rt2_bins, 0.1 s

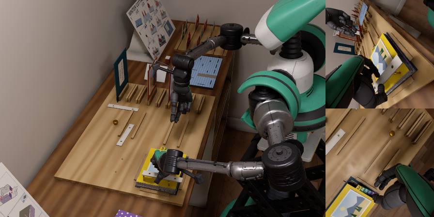R 388 184 946, -18 68 -71, 18 -69 -70, 15, tips 15 32 124, 24 61 125, 7 62 126, -10 40 66, -21 39 60. L 318 417 880, 44 13 -89, -27 96 1, 8, tips 17 -30 107, 18 -63 108, 7 -45 63, -10 -43 56, -22 -42 51. Base. Camera -207 1284 1923, 41 -69 -60, -86 -51 0

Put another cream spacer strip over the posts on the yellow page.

0 128 128 128 128 128 128 216 128 128 128 128 128 128 128 128 128 128 128 128 128 128 128 128 128 126 128 128 128 255 128 128 128 128 128 128 128 128 128 128 128 128 128 128 128 128 128 128
